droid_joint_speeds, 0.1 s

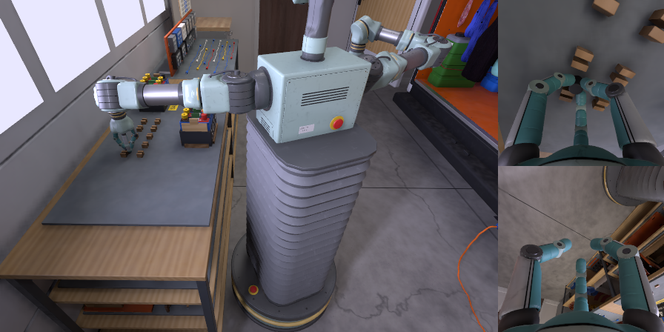R joints 117 85 -105 125 -123 121 108, 329 -421 232, 0 0 -100, 33 94 0, 34, tips 0 -25 146, 22 12 147, -22 12 147. L joints 86 71 -110 68 -104 79 -84, 445 598 39, 0 0 -100, 53 -85 0, 15, tips 0 8 146, 17 -9 146, -18 -10 146. Torso joints 381. Base. Camera -640 439 729, 72 -27 -64, -35 -94 1

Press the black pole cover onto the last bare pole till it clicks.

[0.00, 0.00, 0.00, 0.00, 0.00, 0.00, 0.00, 0.76, 0.000, 0.000, 0.000, 0.000, 0.000, 0.000, 0.000, 0.000, 0.000, 0.00, 0.00, 0.00, 0.00, 0.00, 0.00, 0.00, 1.00, 0.000, 0.000, 0.000, 0.000, 0.000, 0.000, 0.000, 0.000, 0.000, 0.000, 0.000, 0.000, 0.00]
